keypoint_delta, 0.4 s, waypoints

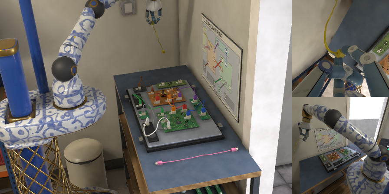R -10 707 2098, -7 94 34, 19 35 -92, 22, tips 0 30 107, 14 3 150, -13 2 150. Base. Camera 1053, -3 49 87, 100 6 0

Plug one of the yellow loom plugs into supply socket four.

R502506491504506487498496514t500500500i488498495m512498495 B500500500
